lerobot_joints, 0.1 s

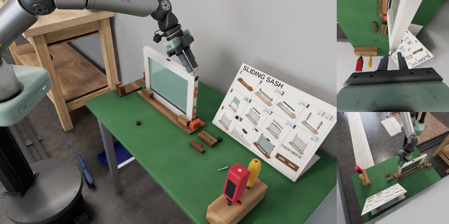R joints 10 51 46 70 -70 56 -106, 774 116 283, 54 -18 -82, 39 92 5, 26. Torso joints 495. Base. Camera 834 -702 742, -14 76 -63, 98 18 0
{"j1.pos": 10.0, "j2.pos": 51.2, "j3.pos": 46.2, "j4.pos": 69.9, "j5.pos": -69.6, "j6.pos": 56.0, "j7.pos": -106.0, "grip.pos": 23, "t1.pos": 495.0, "forward.pos": 0.0, "left.pos": 0.0, "turn_left.pos": 0.0}

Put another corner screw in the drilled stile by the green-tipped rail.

{"j1.pos": 10.8, "j2.pos": 50.7, "j3.pos": 45.4, "j4.pos": 70.2, "j5.pos": -68.8, "j6.pos": 54.2, "j7.pos": -98.5, "grip.pos": 33, "t1.pos": 495.0, "forward.pos": -0.1, "left.pos": 0.0, "turn_left.pos": 0.0}
